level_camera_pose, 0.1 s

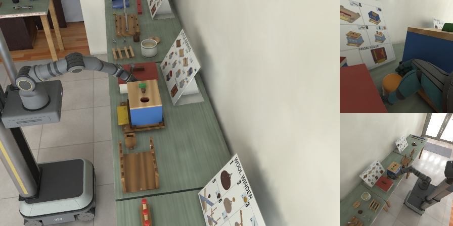R -139 1290 1580, 47 78 42, 66 1 -75, 69, tips 12 -2 104, 17 80 105, 3 80 105. Base. Camera 1350, 0 69 73, 100 0 0
R465823645547578542566501425069t500500500i500500500m500500500 B500500500

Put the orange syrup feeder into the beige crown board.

R465826645547578542566500425069
